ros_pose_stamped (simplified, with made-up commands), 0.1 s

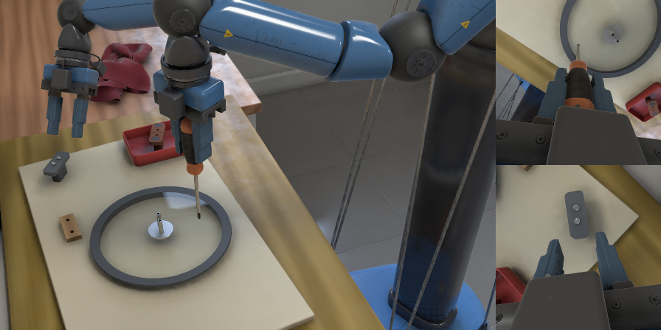R 535 -498 88, 49 32 -81, 55 -84 0, 41. L 509 -123 230, 0 0 -100, 14 -99 0, 29. Base. Camera 972 492 801, -54 -57 -62, -72 69 -1
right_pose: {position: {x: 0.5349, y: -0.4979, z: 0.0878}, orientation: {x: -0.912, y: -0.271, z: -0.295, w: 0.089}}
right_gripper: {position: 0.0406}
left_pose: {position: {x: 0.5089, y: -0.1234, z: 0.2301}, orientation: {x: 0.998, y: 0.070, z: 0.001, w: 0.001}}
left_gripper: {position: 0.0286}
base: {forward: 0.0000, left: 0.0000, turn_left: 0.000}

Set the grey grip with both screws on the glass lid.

right_pose: {position: {x: 0.5407, y: -0.4950, z: 0.0774}, orientation: {x: -0.912, y: -0.271, z: -0.295, w: 0.089}}
left_pose: {position: {x: 0.5090, y: -0.1236, z: 0.2304}, orientation: {x: 0.998, y: 0.070, z: 0.001, w: 0.001}}
left_gripper: {position: 0.0194}
